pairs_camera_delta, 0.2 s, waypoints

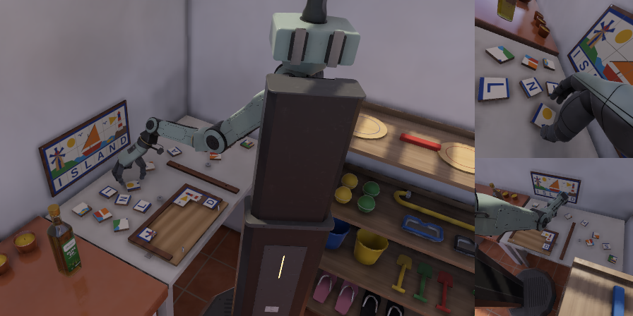R -460 88 1674, -9 80 59, -91 18 -38, 66, tips 20 13 149, 31 99 150, 8 99 150, -13 49 80. Base. Camera 1145, 8 -80 -59

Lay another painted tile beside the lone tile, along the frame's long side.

position x=+0 y=+10 z=+8 rotation rx=-0.1 ry=+0.4 rz=-0.6 grip=+1 thumb thumb_x=+0 thumb_y=+0 thumb_z=+0 index index_x=+0 index_y=+0 index_z=+0 middle middle_x=+0 middle_y=+0 middle_z=+0 ring ring_x=+0 ring_y=+0 ring_z=+0 | base forward=+0 left=+0 turn_left=+0.0
